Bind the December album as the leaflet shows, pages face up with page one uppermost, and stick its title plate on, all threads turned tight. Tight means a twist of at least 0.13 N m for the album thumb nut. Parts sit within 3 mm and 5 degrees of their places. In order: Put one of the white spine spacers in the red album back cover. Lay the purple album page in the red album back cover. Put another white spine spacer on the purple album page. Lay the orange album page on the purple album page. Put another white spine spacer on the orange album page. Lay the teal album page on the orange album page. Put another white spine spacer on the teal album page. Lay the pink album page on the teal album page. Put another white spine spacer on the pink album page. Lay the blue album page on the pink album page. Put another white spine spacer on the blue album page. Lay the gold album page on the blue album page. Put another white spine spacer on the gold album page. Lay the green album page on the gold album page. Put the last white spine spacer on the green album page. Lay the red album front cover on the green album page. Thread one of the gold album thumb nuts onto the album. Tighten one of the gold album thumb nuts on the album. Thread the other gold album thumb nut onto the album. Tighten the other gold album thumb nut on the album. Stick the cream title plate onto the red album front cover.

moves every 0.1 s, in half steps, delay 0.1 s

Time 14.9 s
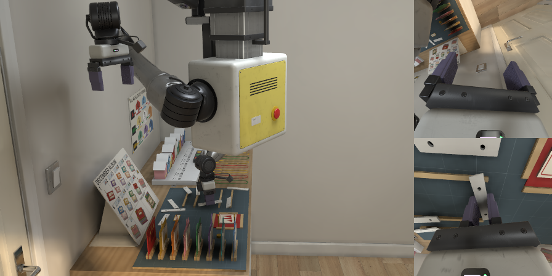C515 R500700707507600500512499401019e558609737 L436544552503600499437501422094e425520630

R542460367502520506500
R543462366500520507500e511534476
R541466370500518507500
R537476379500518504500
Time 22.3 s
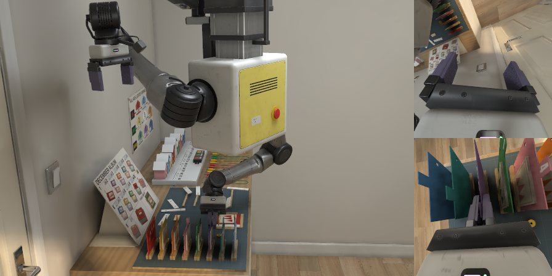C515 R499687625491564424401499511005e570641704 L436544552503600499437501422094e425520630

R503474512
R504448528500500500500
R508432566
R510432595
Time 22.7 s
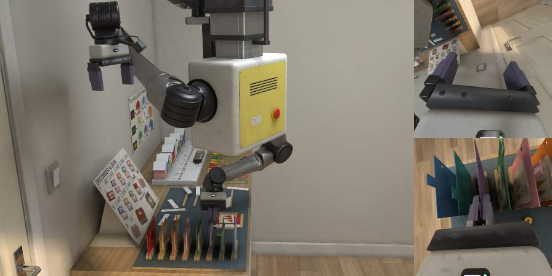C515 R500681629491564424401499511005e573636710 L436544551503600499437501422094e425520630

R513434615499500498500
R513442617500500493500
R515460606500502474500
R514482590501506452500
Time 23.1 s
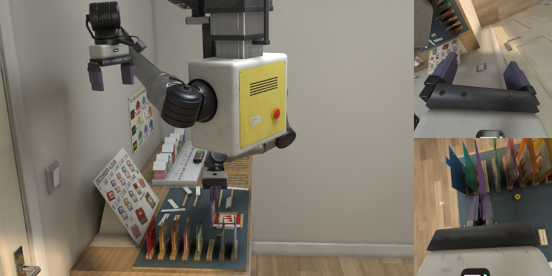C515 R503668652493565424401503512005e578623724 L436544552503600499437501422094e425520630

R514502567500508441500
R512514549502508435500
R513518539502508435500
R512518537502508435500
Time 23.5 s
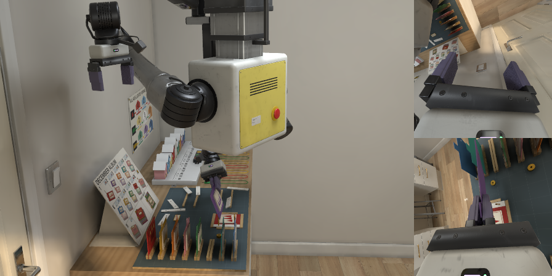C515 R506668665516563424411543517005e572620727 L436544552503600499437501422094e425520630

R513518539503508437500
R512516537503508437500
R510516539504508436500
R510516539503508434500
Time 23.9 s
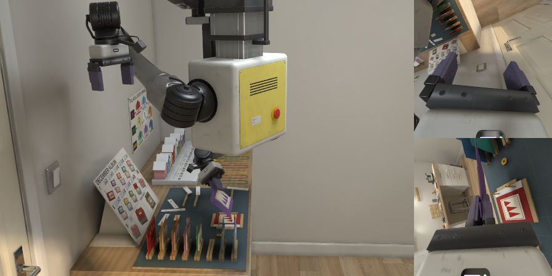C515 R508672673538551423441577523005e564622728 L436544552503600499437501422094e425520630

R510514539502508435500
R511514536501508438500e462504500
R508522535503508441500e455498504
R506532532502506447500e448494504
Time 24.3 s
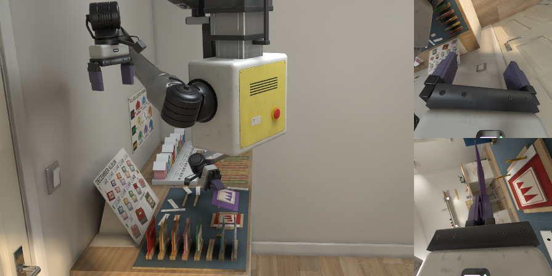C515 R510675681553531421483595526005e556622728 L436544552503600499437501422094e425520630

R506540520502504466500e452498499
R503542508e468506494
R500530500
R500512500
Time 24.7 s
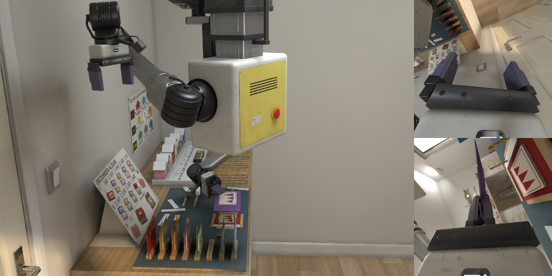C515 R511683685556521420503596527005e549623727 L436544552503600499437501422094e425520630

hold
hold
R497502499499502498500
R496504500
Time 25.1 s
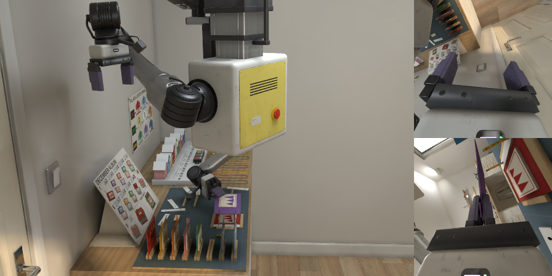C515 R511683685556521420503596527005e549623727 L436544552503600499437501422094e425520630

R496506500
R498506501
R500508500
R502510499
